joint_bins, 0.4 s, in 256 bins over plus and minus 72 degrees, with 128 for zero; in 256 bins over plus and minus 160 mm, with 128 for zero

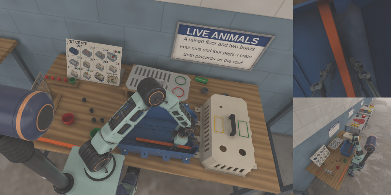R joints 40 46 -22 107 33 40 5, 284 -364 38, 1 14 -99, -100 -1 -1, 36. Torso joints 314. Base. Camera -221 -220 1192, 58 6 -81, 17 -98 5

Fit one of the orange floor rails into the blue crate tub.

127 128 127 128 127 129 129 17 128 128 128 128
